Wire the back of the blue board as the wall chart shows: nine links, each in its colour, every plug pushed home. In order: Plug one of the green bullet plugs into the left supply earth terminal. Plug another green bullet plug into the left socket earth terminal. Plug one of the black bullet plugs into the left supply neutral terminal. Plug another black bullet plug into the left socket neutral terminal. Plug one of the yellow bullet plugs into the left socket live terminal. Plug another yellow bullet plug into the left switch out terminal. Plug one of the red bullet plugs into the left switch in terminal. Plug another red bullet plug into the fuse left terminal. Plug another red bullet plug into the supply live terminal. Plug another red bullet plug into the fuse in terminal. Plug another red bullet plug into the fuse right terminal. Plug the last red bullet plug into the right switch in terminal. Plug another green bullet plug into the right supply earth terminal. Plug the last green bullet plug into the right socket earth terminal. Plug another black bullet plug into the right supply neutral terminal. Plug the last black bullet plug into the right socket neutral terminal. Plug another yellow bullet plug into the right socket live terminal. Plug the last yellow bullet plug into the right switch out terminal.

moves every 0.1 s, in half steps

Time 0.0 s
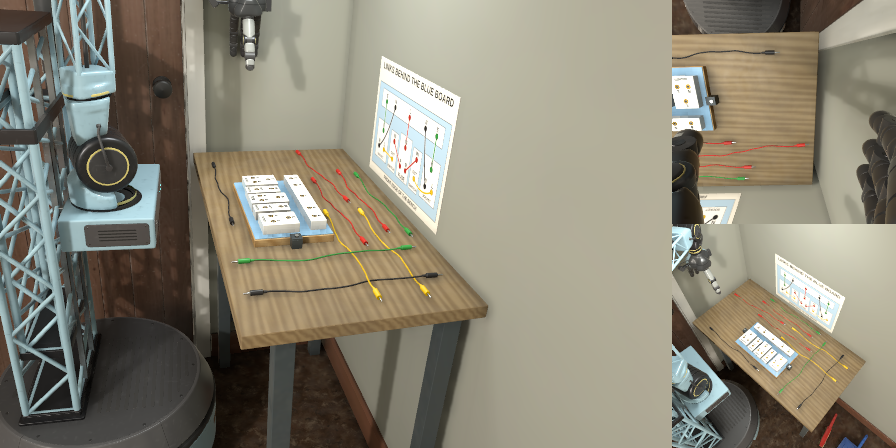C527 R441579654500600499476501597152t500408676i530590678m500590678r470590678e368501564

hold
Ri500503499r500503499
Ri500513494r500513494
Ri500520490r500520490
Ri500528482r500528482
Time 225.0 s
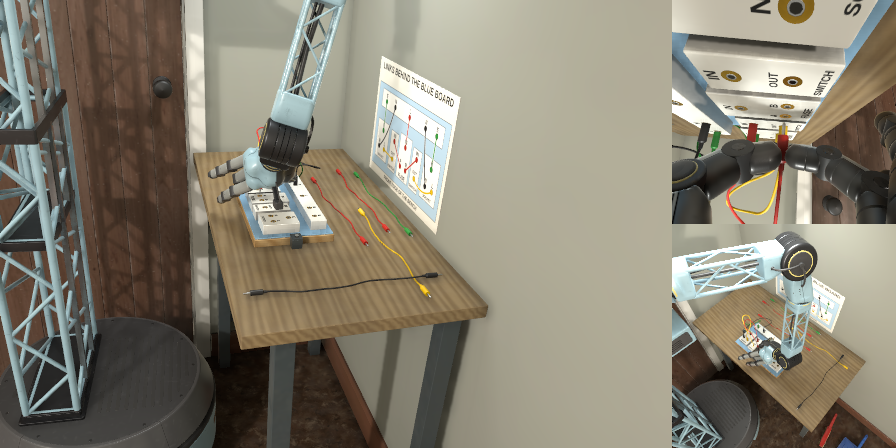C527 R461636566475563574406502467002t500486658i530594677m500511660r470608670e494481544

R500506497
R500506497497502500500t500516489m500478486
R500506500
R500506500
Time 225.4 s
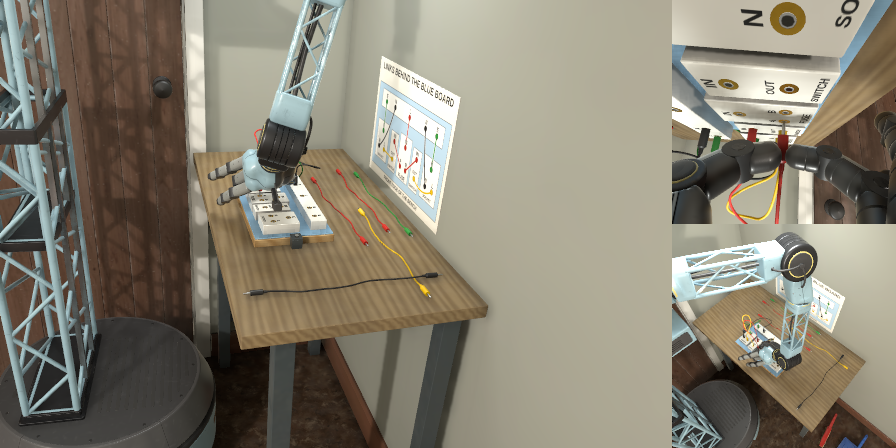C527 R461638566476564573405501468002t500486659i530594677m500511660r470608670e494482544

R500508500
R500508500
R500508500
R500508500
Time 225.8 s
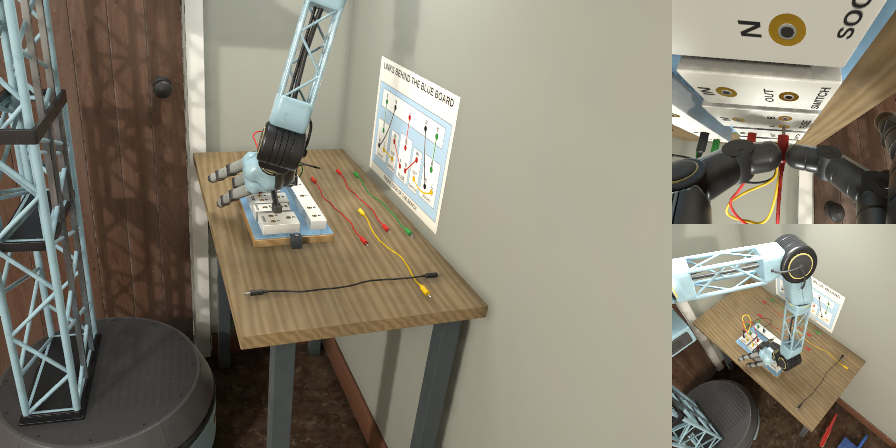C527 R461639566476564573405501468003t500486659i530594677m500511660r470608670e494483543

R500508500
R500506500
hold
hold
R500502500t500513491m500482489
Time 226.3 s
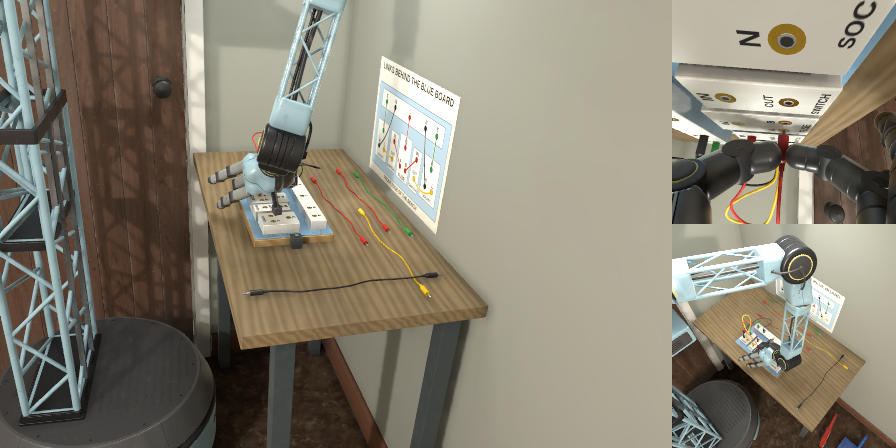C527 R461640566476564573405501468003t500486659i530594677m500511660r470608670e494484543

Rt500505497m500492496
Rt500499500m500499500
R499500502497500498500m500501500
R500492503480500493500t500499500
R499484504463502490500t500498500m500502500
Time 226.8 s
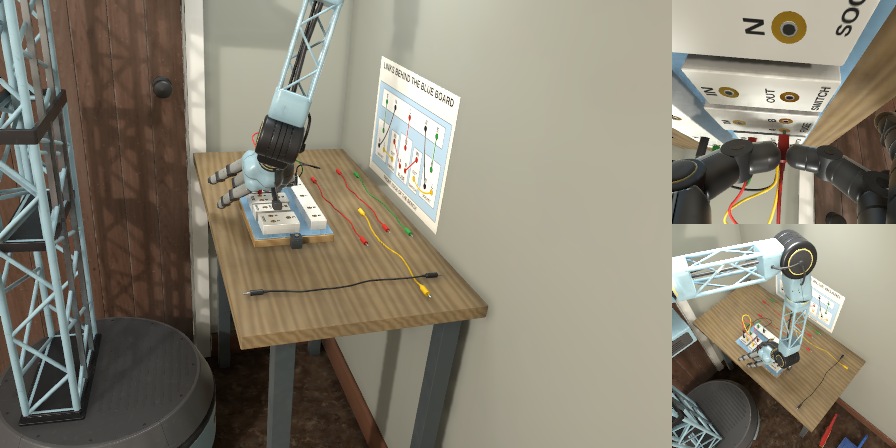C527 R462639566479571567405502468004t500485659i530594677m500512660r470608670e495481545

R497478508452502487500t500497500i500502499m500503500r500501499
R495478506450502487500t500495500i500510495m500505500r500505496
R496482502463502492500i500517491r500507495
Ri500519489r500515489
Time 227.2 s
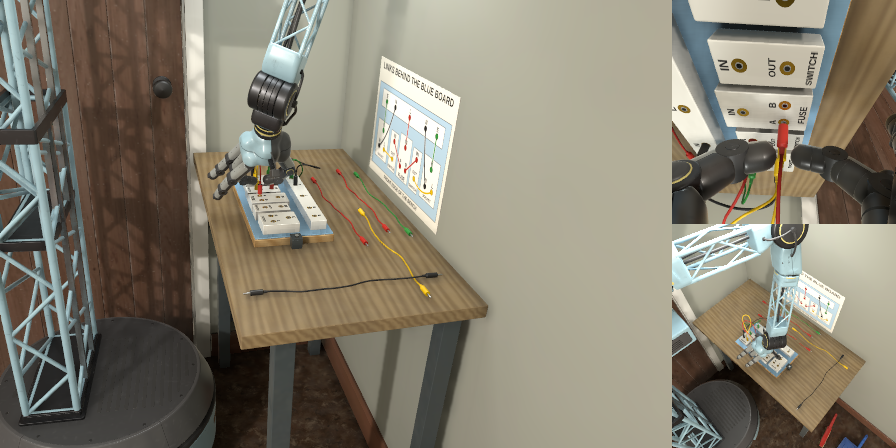C527 R461636566486588545405500469012t500481659i530603673m500516660r470608670e495464560

R500498500496500499500i500516489
Rt500500499i500512491r500507494
Ri500510492r500505496
Ri500507494r500505496
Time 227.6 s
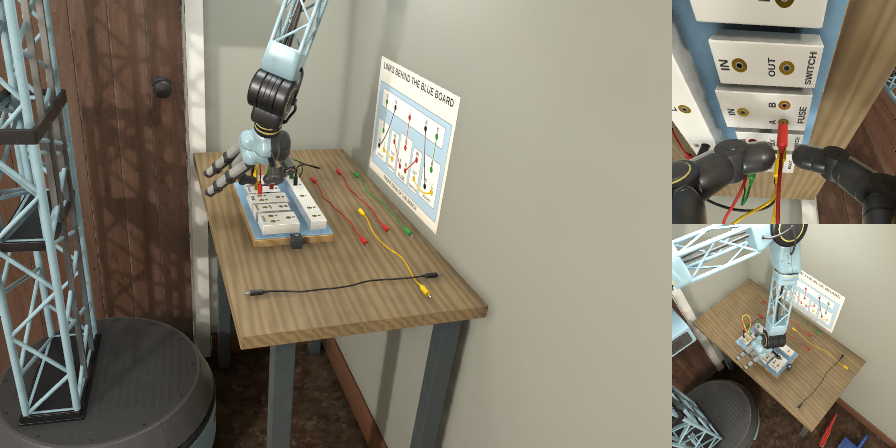C527 R461636566486589543405500469014t500480658i530621660m500517660r470617663e495463561

Rr500505496
Rt500503500m500497500r500505495
Rt500505500m500495500r500503497
Rm500495500
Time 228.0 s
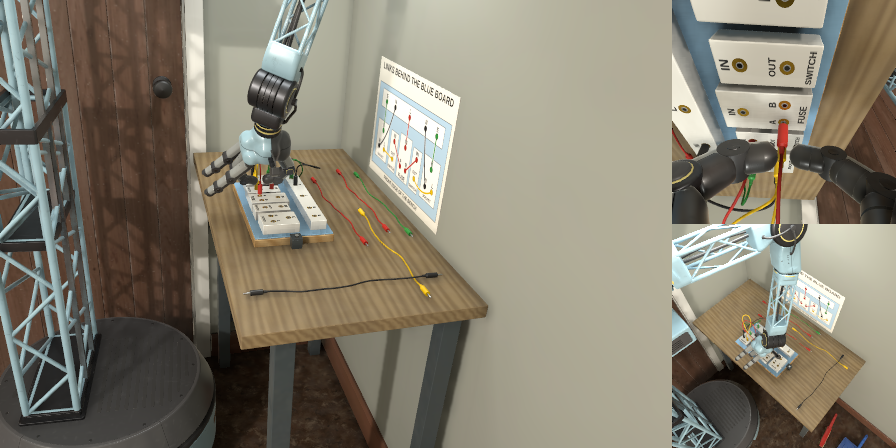C527 R461636566486589543405500469008t500483658i530622660m500514660r470621660e495463561

Rt500504500m500494500
Rt500504500m500494500
Rm500494499
R500502500t500504500
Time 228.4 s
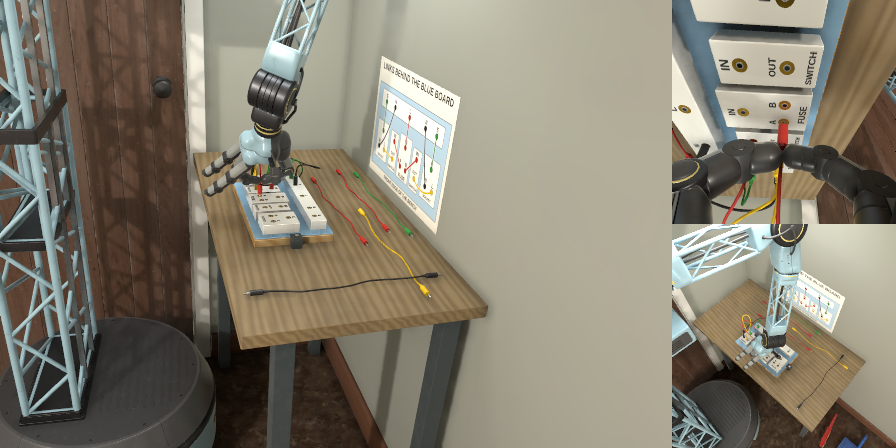C527 R461636566486589543405500469000t500487658i530622660m500508660r470621660e495463561

R500508500t500504500m500497500
R500512500t500501499m500497498
R500514500t500507495i500500499m500487492r500501499
R500514500i500497502r500498502
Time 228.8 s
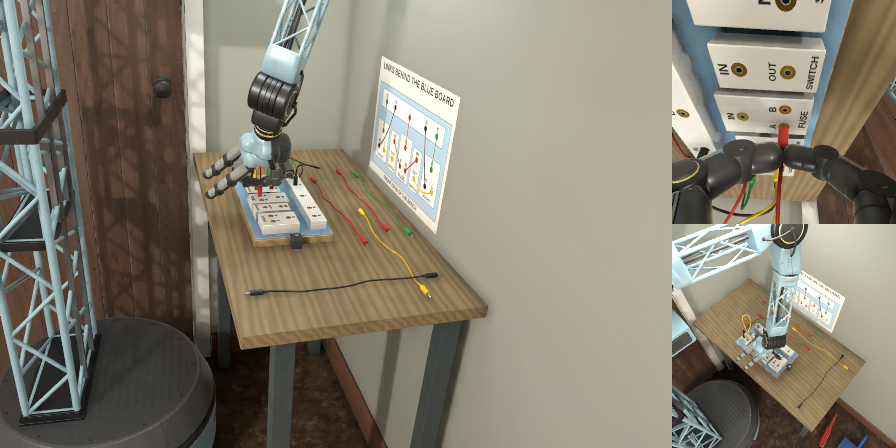C527 R461638566486589544405500469000t500487658i530620661m500509660r470620661e495465561

R497518500t500505497i500497502m500490495r500497502
R497518500t500504499m500493498r500499501
R499514502i500504497m500493497
Rm500493498r500499501
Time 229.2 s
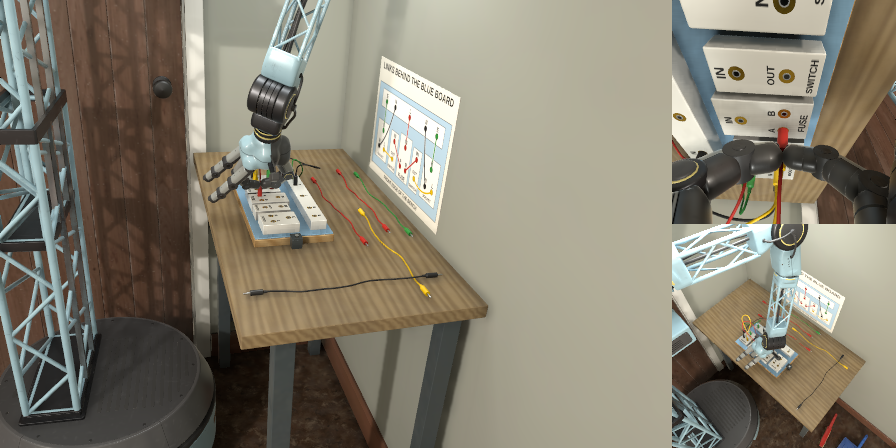C527 R461639566486589544405500469000t500487657i530615666m500509660r470619662e495466561

Ri500506495r500501499
hold
R499508502t500503499i500503498m500494498
R499504502t500500499i500505496m500499499r500505496
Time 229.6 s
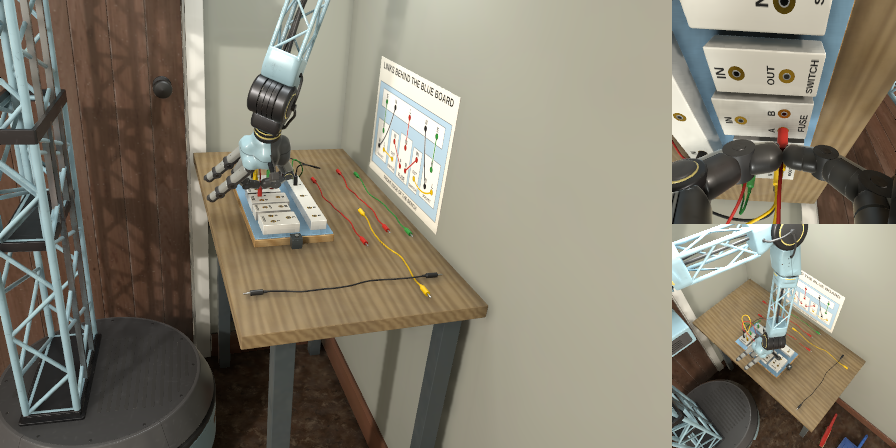C527 R461639566486589544405500469000t500487657i530618663m500509660r470617664e495466561

R502494494t500496500i500508493m500505500
R506474479t500494500m500509500r500508493
R514450455t500494501r500505496
R524430425500502500500i500503497
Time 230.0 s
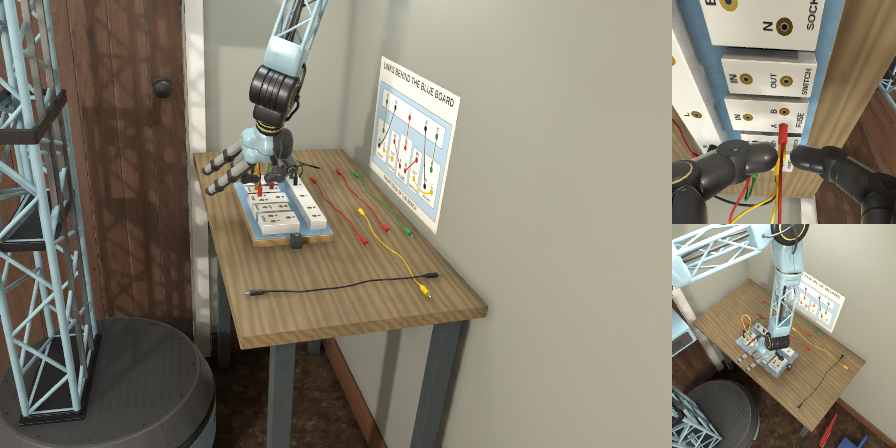C527 R463631560486589543405500469012t500482658i530622659m500516660r470624658e495461559

R528414416498508503500
R526394442495522506500r500501499
R521386486492542511500i500504496
R521402536487568518500
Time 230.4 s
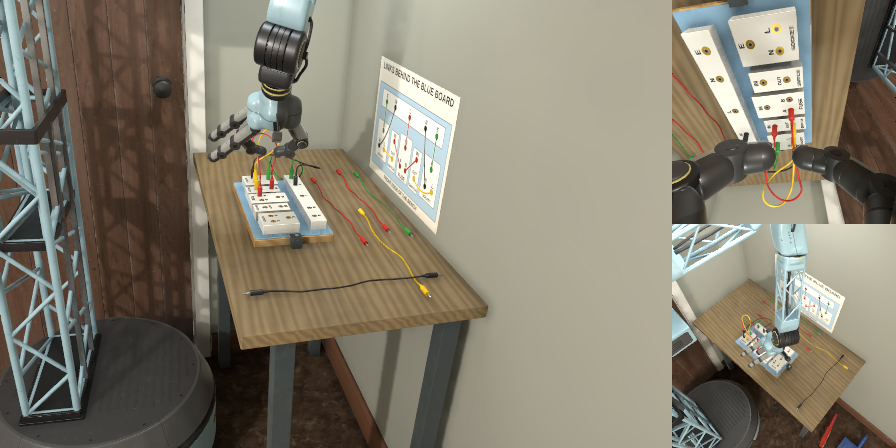C527 R468612550490590542401495486014t500480658i530622660m500518660r470625657e490440556

R522432571486586522500
R526462589486592525500
R528480593491590526500
R528490596494586525500
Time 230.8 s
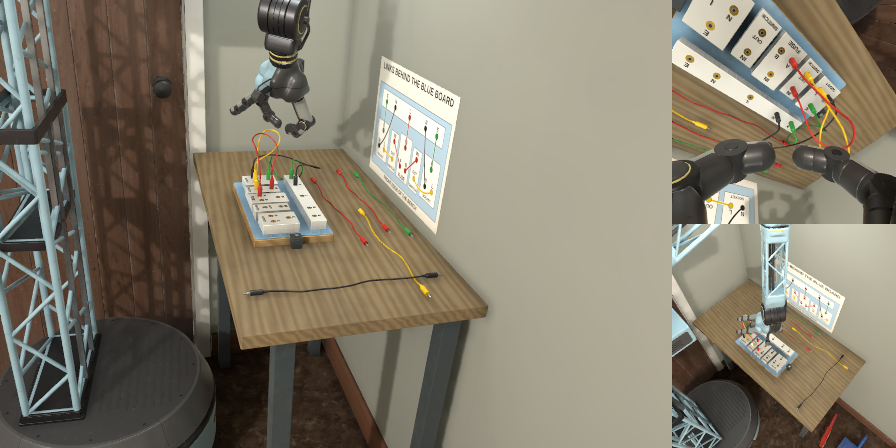C527 R475601569500594535421478558014t500480658i530622660m500518660r470625657e484424569

R528496599495582524500
R532498604498582523500
R534498608498584523500
R532502604495586524500
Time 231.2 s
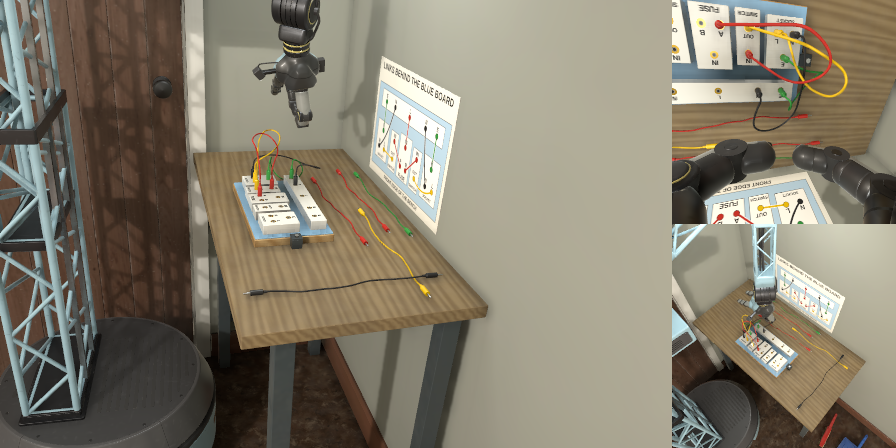C527 R482601592504595530476472593014t500480658i530622660m500518660r470625657e481420577

R531508601494590525500
R530520593494592525500
R528534583495592526500
R523558572497590528500
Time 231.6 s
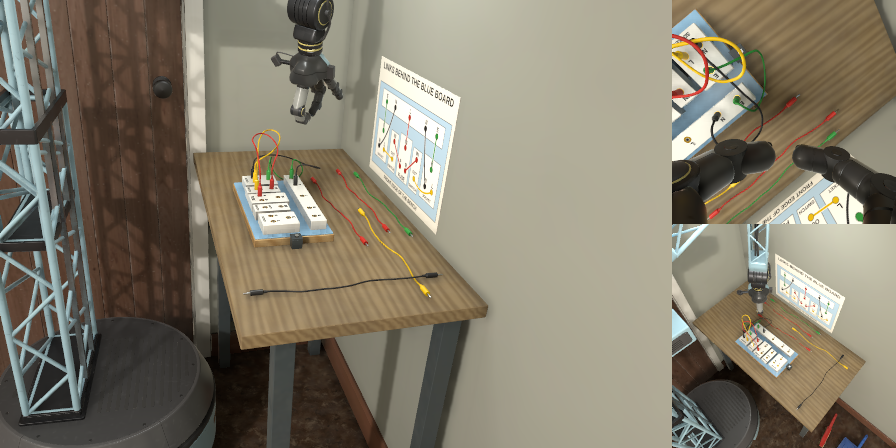C527 R488607611502598522546479586014t500480658i530622660m500518660r470625657e482423581

R522582564501588528500
R517602550505574524500
R512612534505556516500
R508616523506542512500
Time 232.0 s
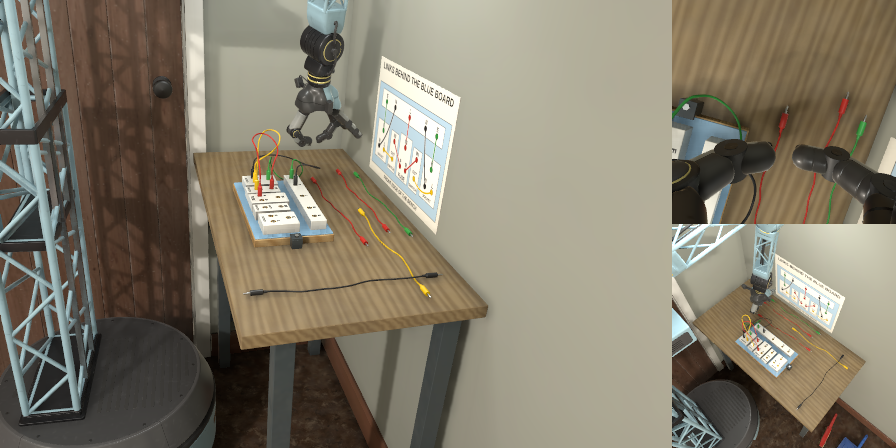C527 R491630621497597523586491551014t500480658i530622660m500518660r470625657e490445580

R506618519506536509500
R506604512506528505500
R504576505504514501500
R501542498
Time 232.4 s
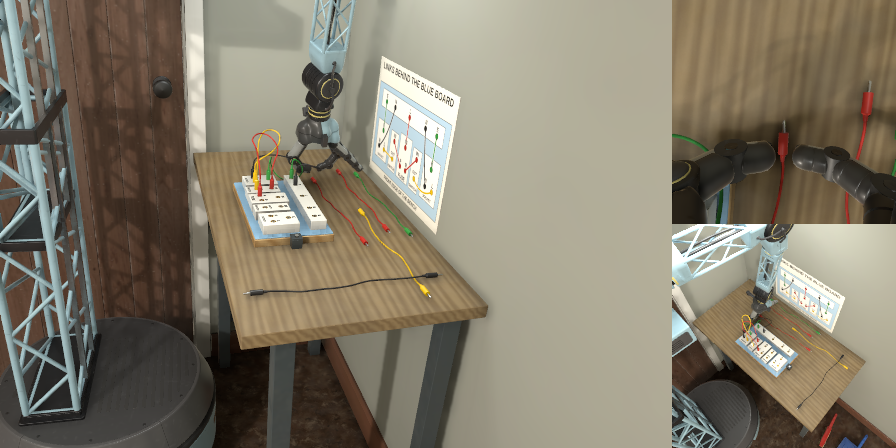C527 R492649624496596527593494535014t500480658i530622660m500518660r470625657e494468577

R500516497
R500504497
hold
hold
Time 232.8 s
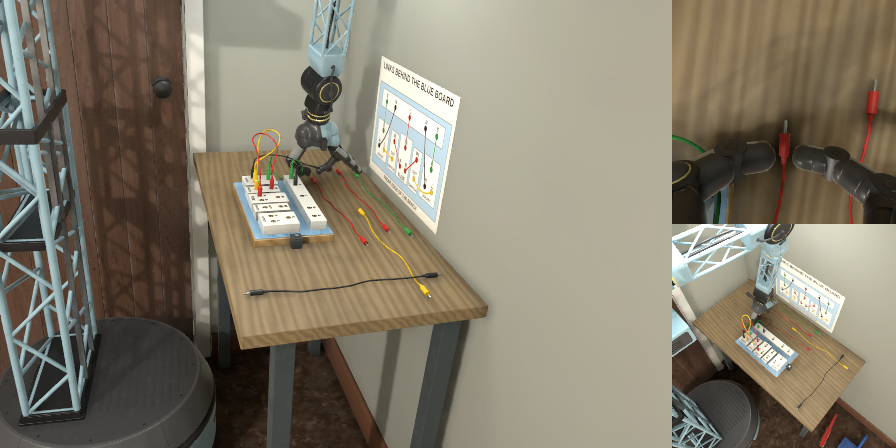C527 R492650624497596527593493536014t500480658i530622660m500518660r470625657e495471577

R500502500
R502506501
R503508500
R503510500
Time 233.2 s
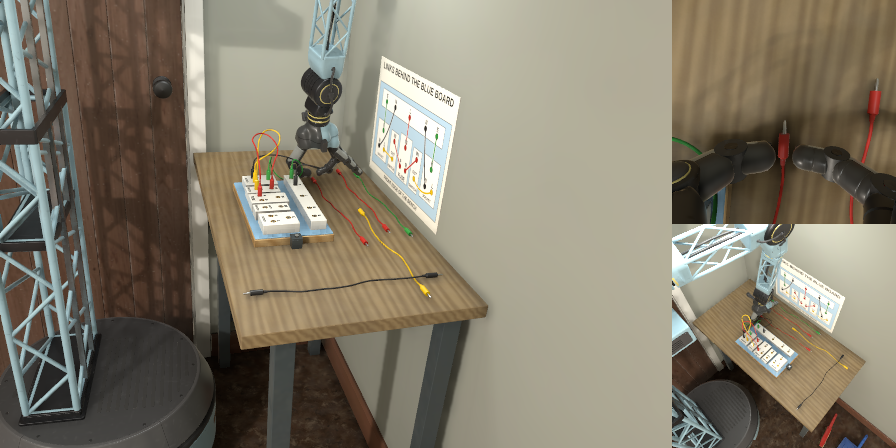C527 R492652624497596527593493536014t500480658i530622660m500518660r470625657e495472577

R503510500
R502510501
R500508500
R500510500
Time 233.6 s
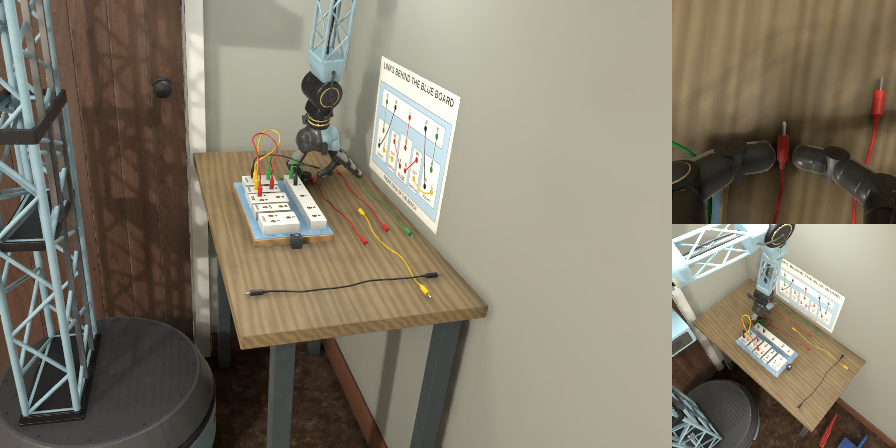C527 R492654624497596527593493536014t500480658i530622660m500518660r470625657e495474577

R500510500
R500510500
R500508500
R500508500
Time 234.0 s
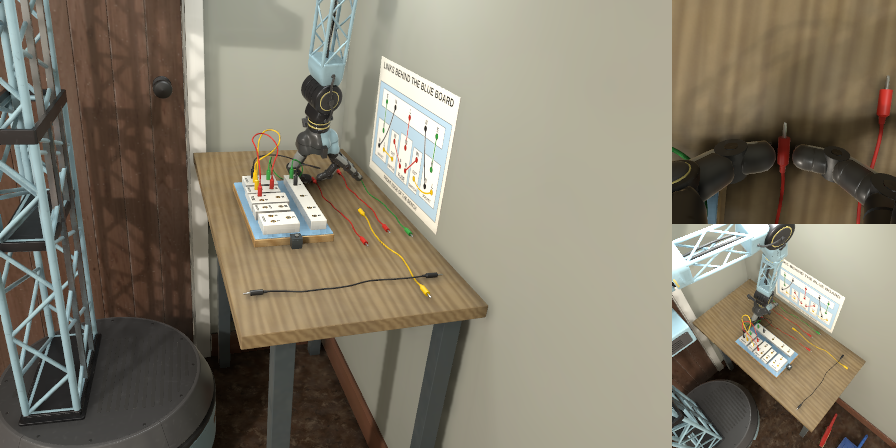C527 R492656624497596527593493536014t500480658i530622660m500518660r470625657e495476577

R500506500
R500498500
hold
R500500500
hold
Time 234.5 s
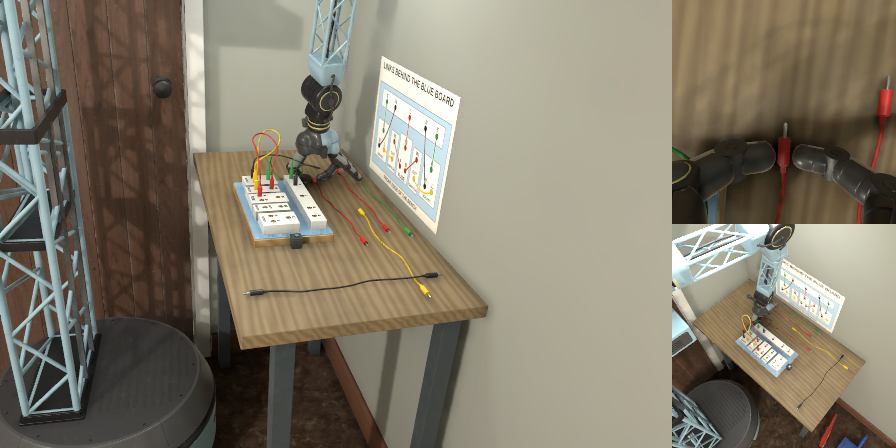C527 R492656624497596527593493536014t500480658i530622660m500518660r470625657e495476578

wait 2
Rt500503500i500503497m500498500
Rt500505500m500495500
hold
Rt500504500m500495500
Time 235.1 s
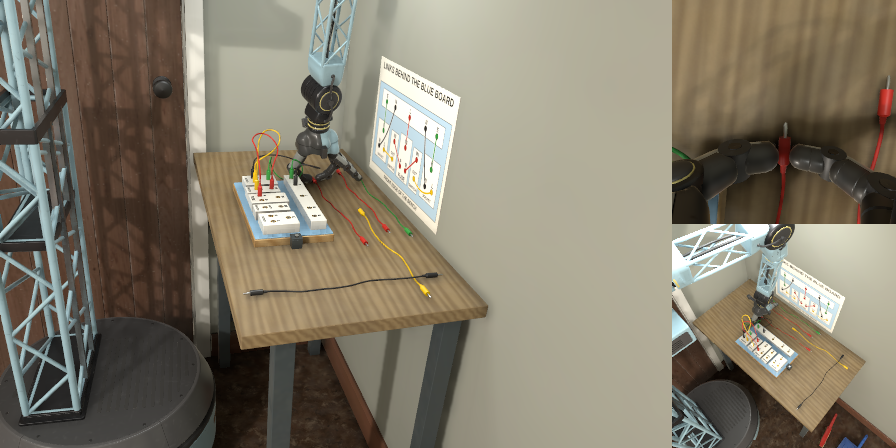C527 R492656624497596527593493536009t500483658i530621660m500515660r470625657e495476578

R501500498t500504500m500495500
Rt500500499m500498499
Rt500501498i500502498m500496497r500497503
R500502500t500503498i500501499m500494497r500496504
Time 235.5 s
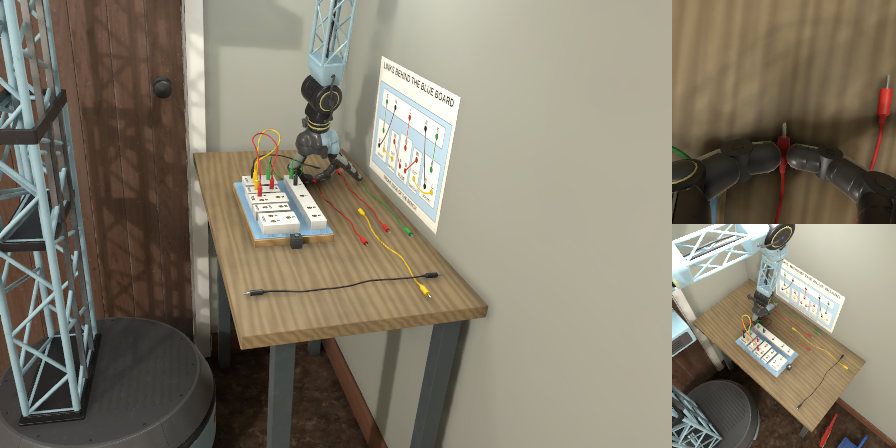C527 R493656624497596527593493536004t500485658i530621661m500512660r470625657e495476577

Ri500500499m500495498
Ri500500499m500494498
Rt500504498i500501499r500498502
Ri500502498m500493497r500498502
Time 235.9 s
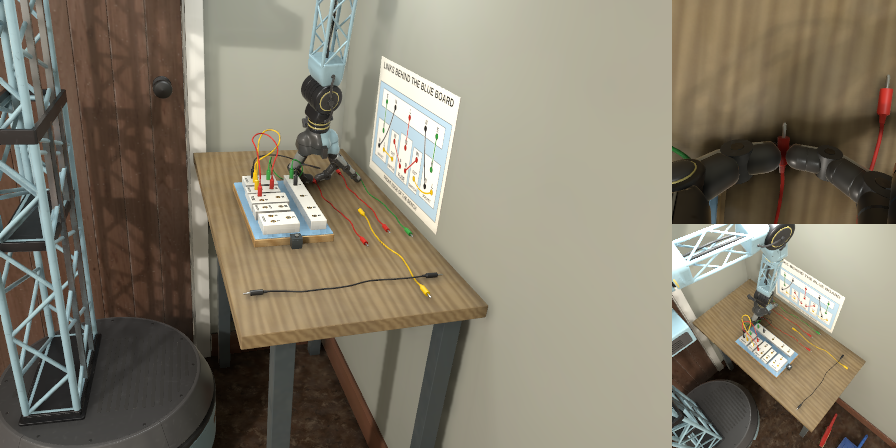C527 R493656624497596527593493536004t500485658i530616665m500512660r470621660e495476577

R500500500t500505498i500503498m500492496r500497502
R500494500
R500486500t500506497i500502498m500490495r500498501
R501476496i500501499r500495504
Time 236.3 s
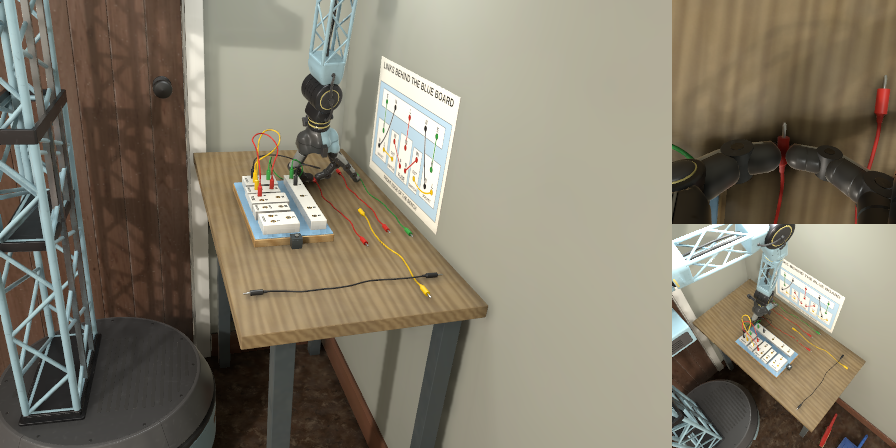C527 R493655624497596527593493536004t500485658i530616664m500512660r470617663e495475577

R502474491t500507496m500489494r500493505
R505482486t500508496i500501499m500488494r500493505
R506490485t500507496i500499500r500494504
Ri500498501r500492505
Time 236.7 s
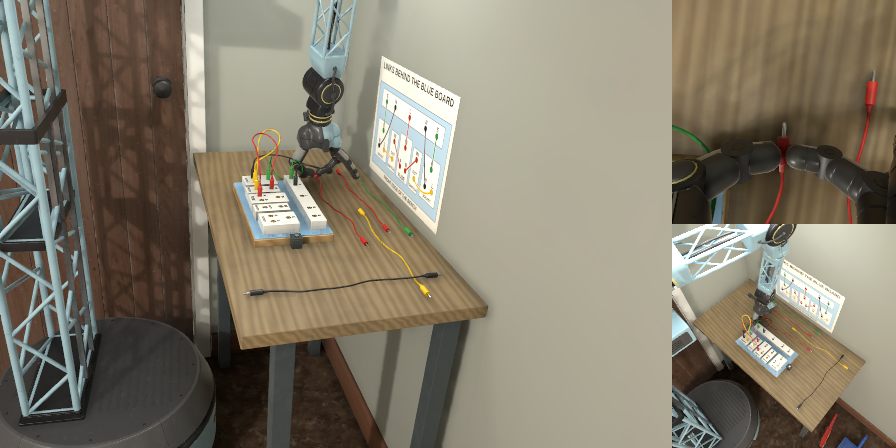C527 R494650621498596527593492536003t500485658i530611668m500512660r470610668e495471575

Ri500498501r500492505
Rr500492504
Ri500502498r500494503
Rr500495503
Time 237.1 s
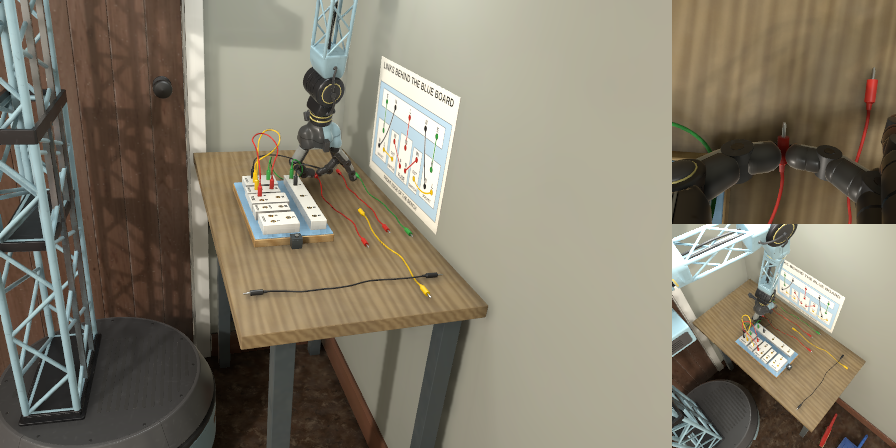C527 R494650621497596527593493536003t500485658i530604673m500512660r470602673e495471574

Ri500504497r500494503
R497498508
R493494520502500497500r500498501
R486492539503500492500r500498500
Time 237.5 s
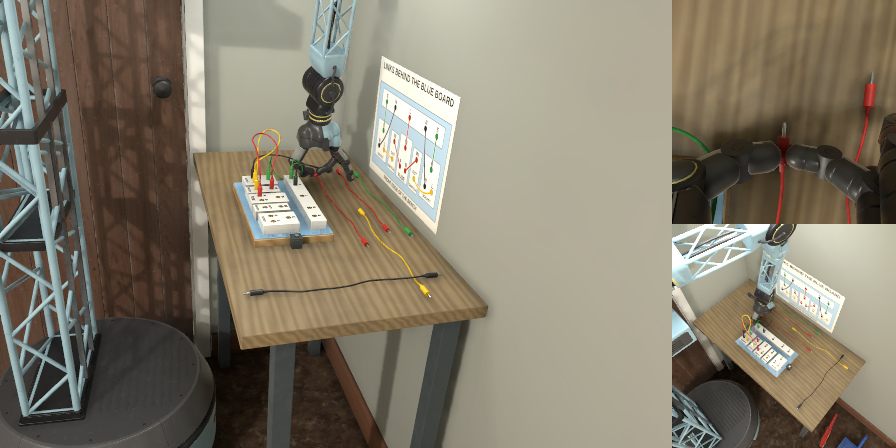C527 R493650623498596528593492536003t500485658i530602674m500512660r470596676e495470576

R479492562504500488500
R475502574504502488500t500508495m500487492
R474516568503500490500t500510494m500485490
R483524550503500492500t500511493m500483489
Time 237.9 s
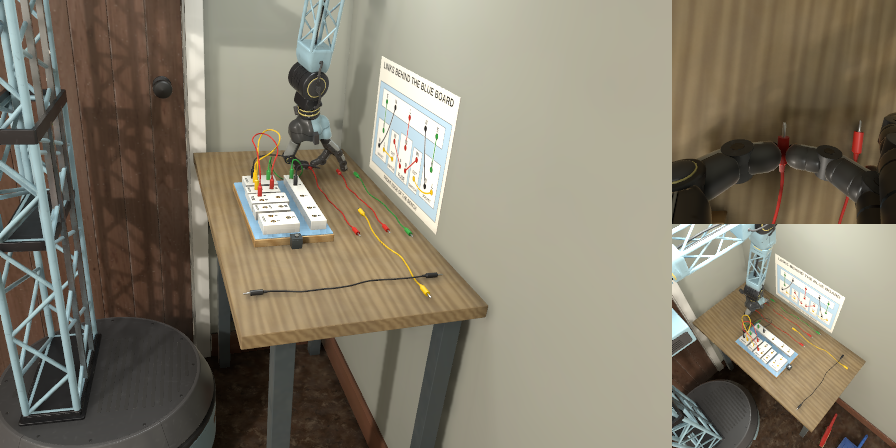C527 R489650635505595530592484535003t500485658i530602674m500512660r470594676e491470594

R491524526t500510494i500506496m500484490
R497518508t500508495i500505497m500487492r500499501
R499508502501500498500
Rt500509494i500505497m500485491r500497502
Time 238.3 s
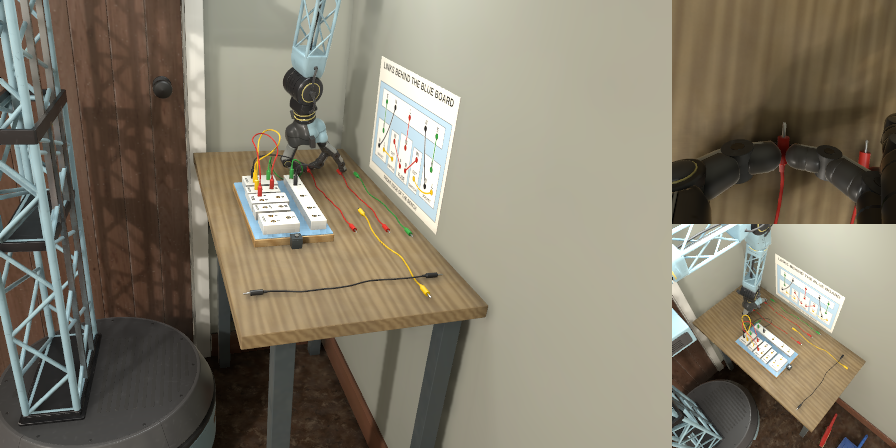C527 R487654640508595531592481534003t500485658i530603673m500512660r470598674e490474598

Rt500511493i500504497m500483489
Rt500512492m500480487
R498502499t500514491m500478485
Rt500515490m500476483
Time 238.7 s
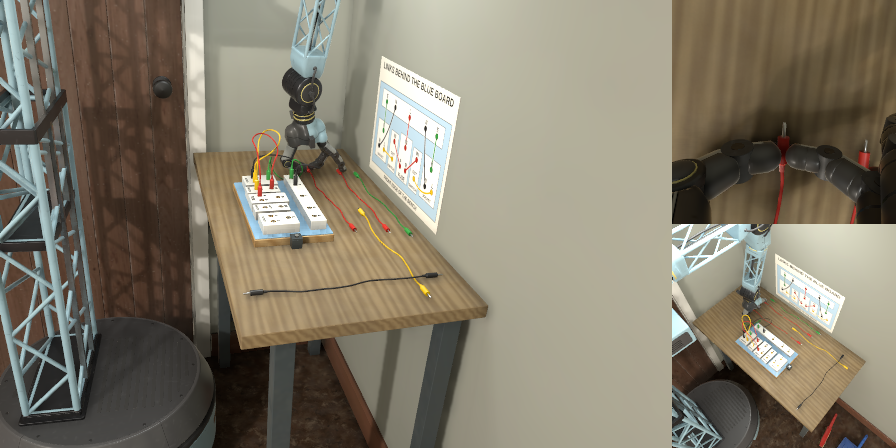C527 R487654640509595531592480534003t500485658i530603674m500512660r470598675e490474598

Rm500476484
Rt500516490
hold
hold
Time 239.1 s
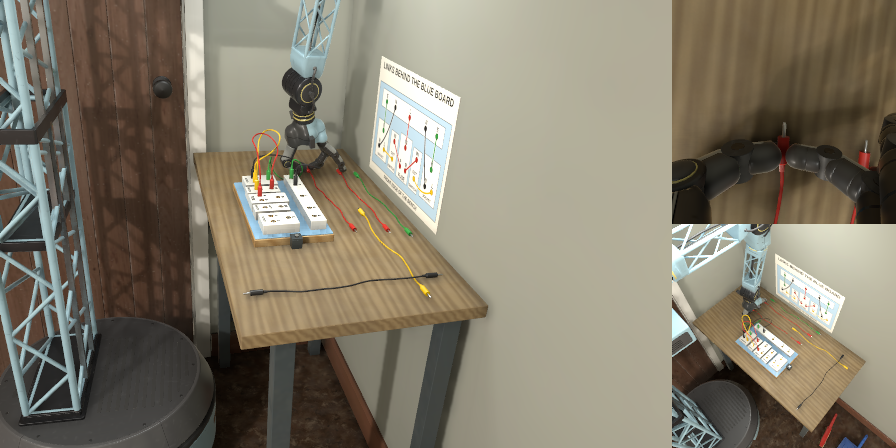C527 R487654640509595531592480534003t500485658i530602674m500512661r470598675e490474598

hold
Rt500508495i500503498m500487492r500498501
Rt500499500i500501500m500499500r500500501
Rm500501500r500499500
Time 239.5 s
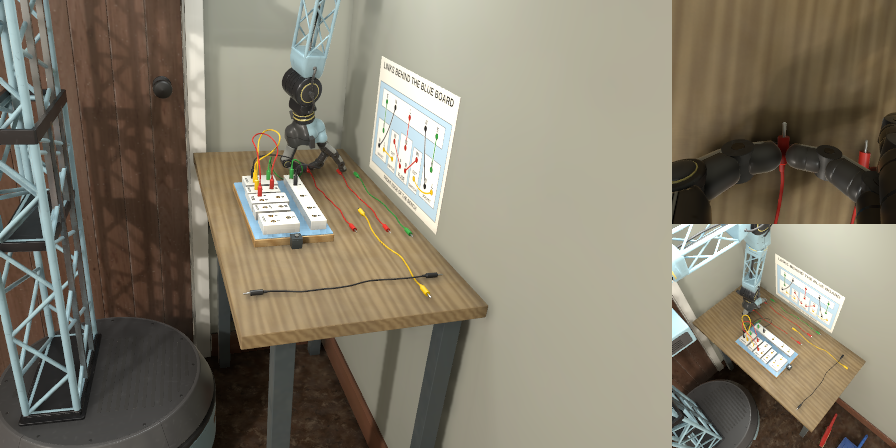C527 R487654640509595531592480534003t500485659i530601674m500512661r470598675e490474598

Rt500499500r500499500
Rt500498500m500502500r500499500
Rm500502500r500501500
Rt500495500i500505497m500505500r500504498
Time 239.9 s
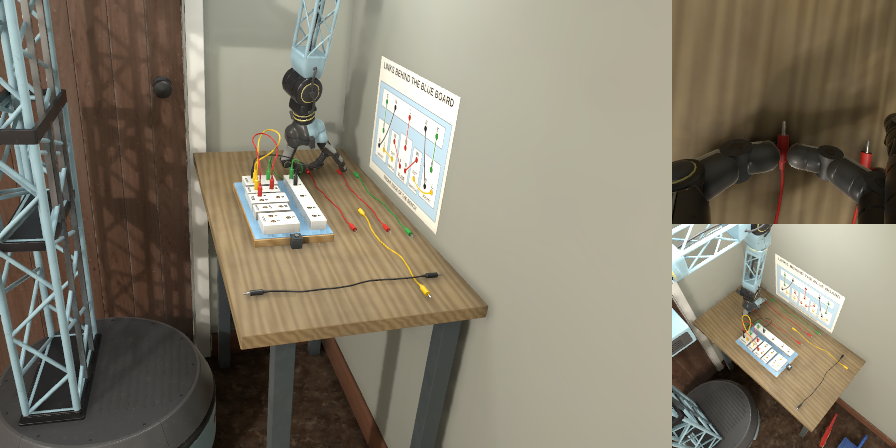C527 R487654640508595531592481535006t500484658i530602674m500513661r470601673e490474598

Ri500513491r500512493
Ri500512492r500514491
Rt500499499i500510493r500517488
Ri500510492m500501499r500513490
